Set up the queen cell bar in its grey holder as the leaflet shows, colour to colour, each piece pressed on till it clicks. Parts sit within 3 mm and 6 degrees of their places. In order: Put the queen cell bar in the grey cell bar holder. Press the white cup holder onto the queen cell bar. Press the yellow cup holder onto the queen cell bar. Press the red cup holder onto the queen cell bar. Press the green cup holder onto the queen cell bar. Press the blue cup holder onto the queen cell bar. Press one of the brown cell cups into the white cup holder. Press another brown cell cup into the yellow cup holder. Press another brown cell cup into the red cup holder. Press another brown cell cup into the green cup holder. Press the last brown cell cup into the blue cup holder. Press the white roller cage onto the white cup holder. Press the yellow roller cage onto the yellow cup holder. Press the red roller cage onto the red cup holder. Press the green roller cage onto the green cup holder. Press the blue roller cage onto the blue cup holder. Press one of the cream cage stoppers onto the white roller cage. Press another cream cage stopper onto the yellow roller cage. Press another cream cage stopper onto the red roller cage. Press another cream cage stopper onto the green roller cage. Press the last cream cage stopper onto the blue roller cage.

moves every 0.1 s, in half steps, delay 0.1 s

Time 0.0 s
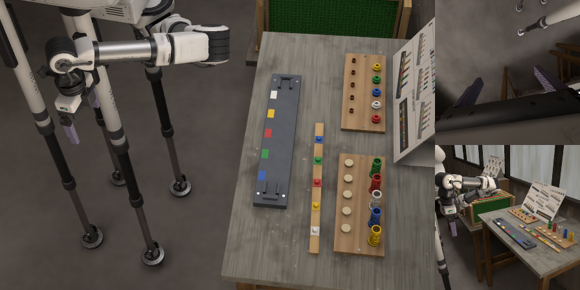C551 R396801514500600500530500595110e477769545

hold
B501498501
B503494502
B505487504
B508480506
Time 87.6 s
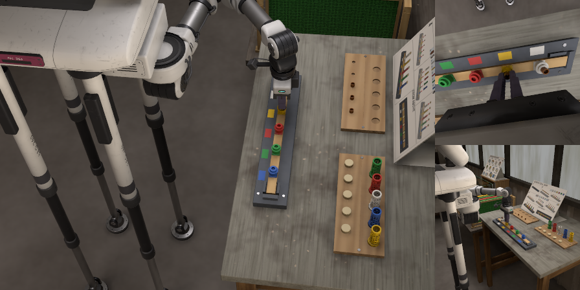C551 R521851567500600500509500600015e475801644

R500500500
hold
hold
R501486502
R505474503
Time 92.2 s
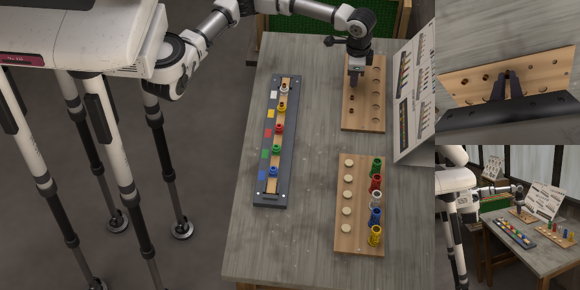C551 R575855592500600500516500599012e495805634

R455434462
R436446448
R423464438
R418478435
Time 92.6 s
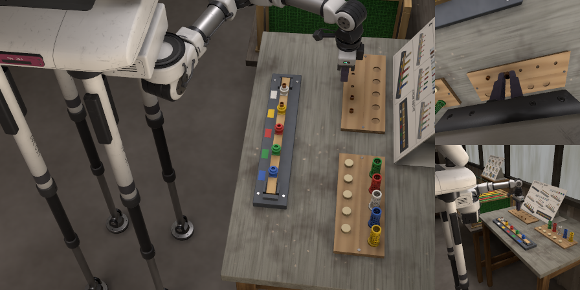C551 R565844584501600501516499599012e493800635

R417492433
R417498433
R417500433
R416500431
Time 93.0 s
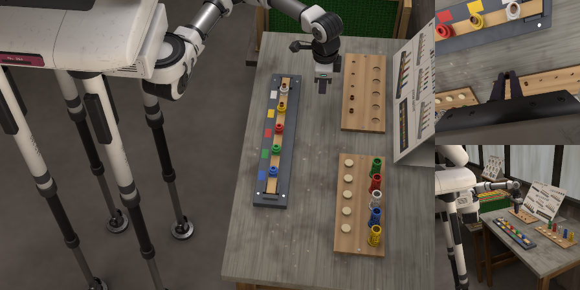C551 R548842570501600501516499599012e489798637

R416500431
R419502432
R422506436
R429510441
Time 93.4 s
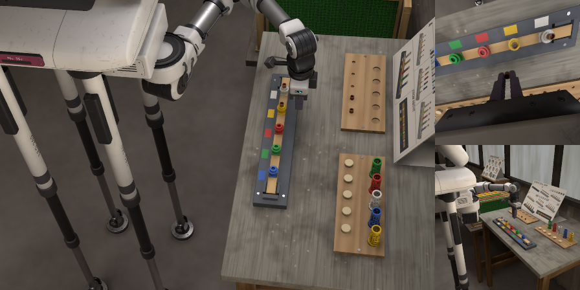C551 R528843555501600501516499599012e490795636

R448512457
R469512473
R486510488
R493504495
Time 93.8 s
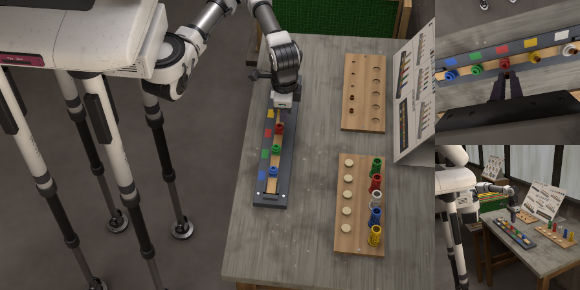C551 R521845549500600501516499599012e492794634

hold
hold
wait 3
R494504499
R488508501
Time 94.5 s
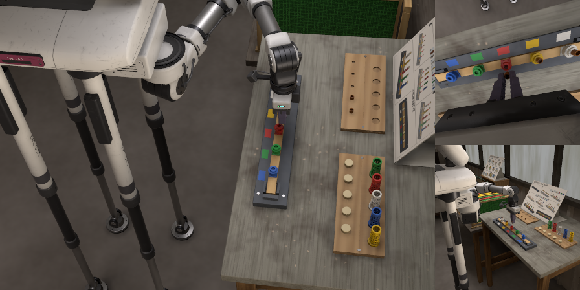C551 R520845548500600500516500599012e493795634

R488512501
R493514501
R497514500
R499514498
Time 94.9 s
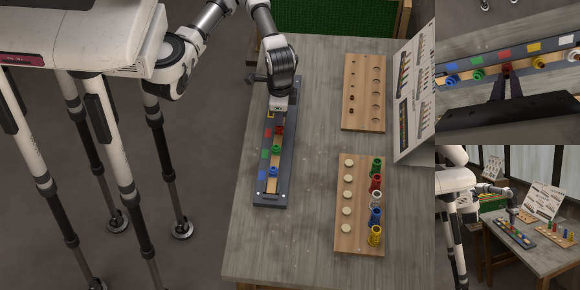C551 R518848548500600500516500599012e492796634

R500514500
R500512500
R498512501
R500514500
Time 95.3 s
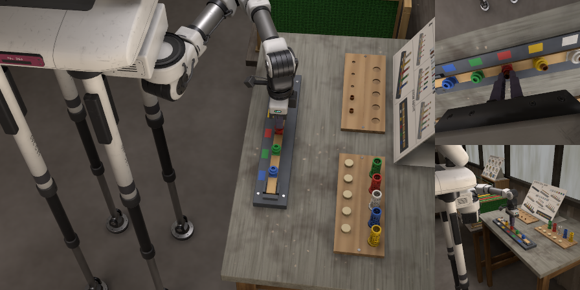C551 R518851548500600500516500599012e492797635

R500514500
R500520500
hold
hold
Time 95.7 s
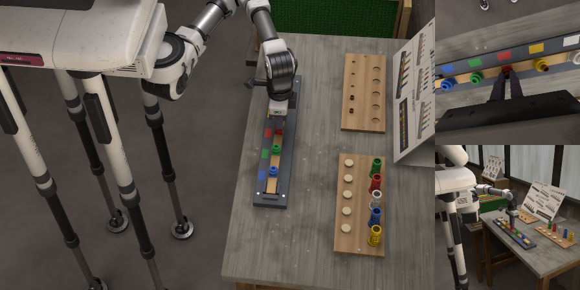C551 R518852548501600500516500599012e492798635

hold
R500508500
R500502500
R500498500
R500494500
hold
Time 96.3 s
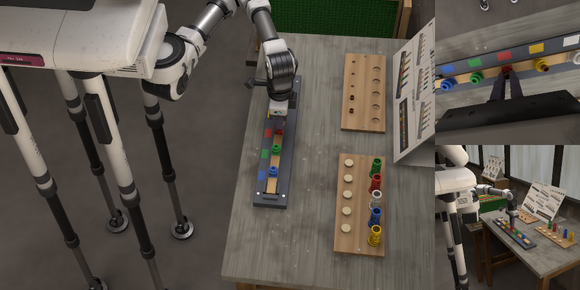C551 R518851548500600500516500599012e492797635

hold
hold
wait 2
R500504500
R500506500500500500513
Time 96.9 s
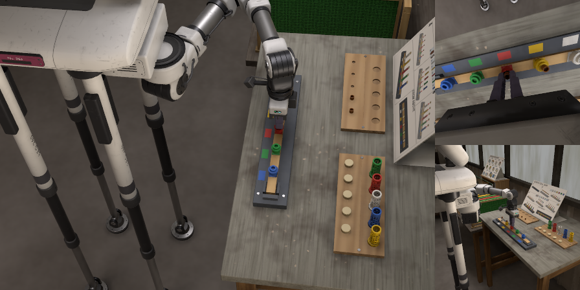C551 R518851548500600500516500599012e492797635

hold
R500502500
hold
hold
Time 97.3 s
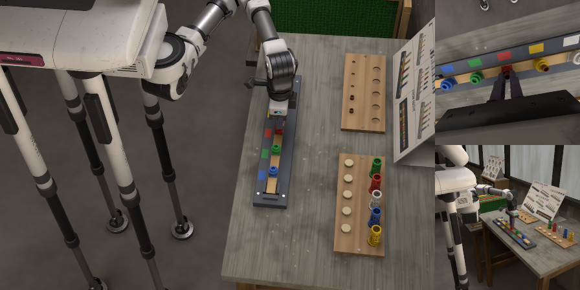C551 R518851548500600500516500599015e492797635

hold
hold
hold
R501486502
R505472503
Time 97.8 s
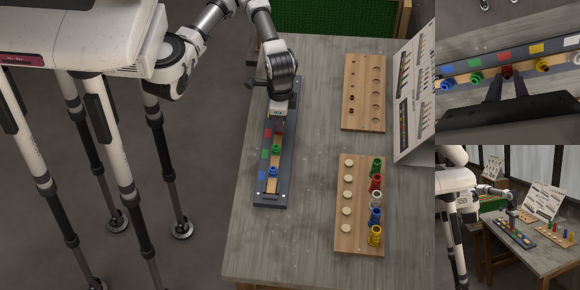C551 R518852548500600500516500599025e492798635

R527470515
R549476527
R575484543
R589490552
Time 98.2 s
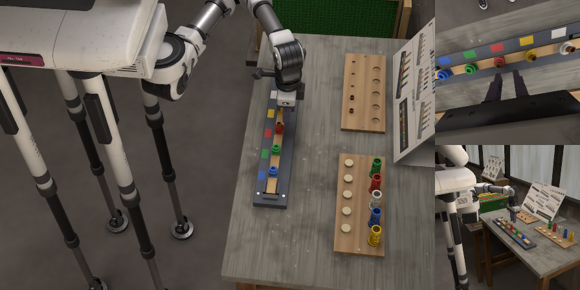C551 R525846552500600500516500599025e491796635

R596494554
R596498554
R597502556
R597504556
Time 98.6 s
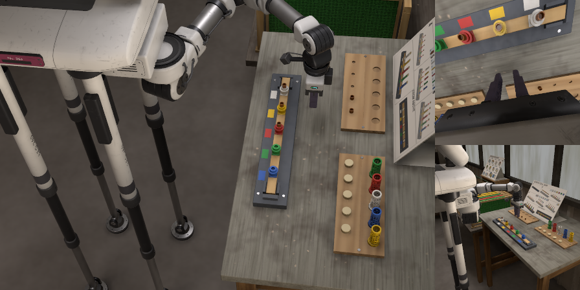C551 R545844564500600500516500599025e491798635

R599510555
R595518553
R587532549
R573544542
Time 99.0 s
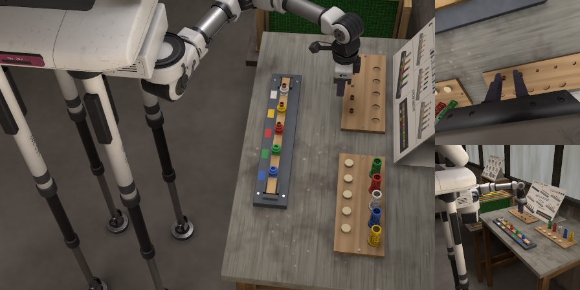C551 R568848576499600500516500599025e497801632

R547544527
R523538510
R507522502
R503510500
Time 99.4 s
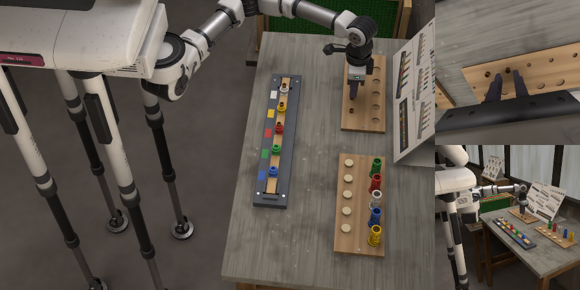C551 R574855580500600500516500599025e500804630

hold
hold
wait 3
R500512500
R500522500
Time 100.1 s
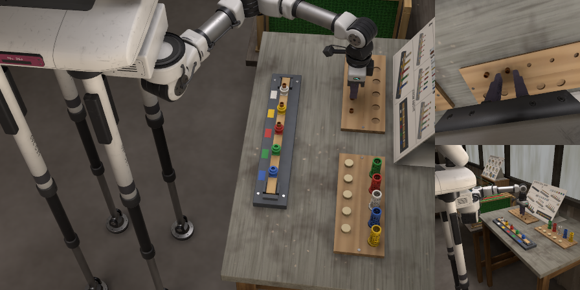C551 R574856580500600500516500599025e500805630

R498524501
R498518501
R500514500
R500510500
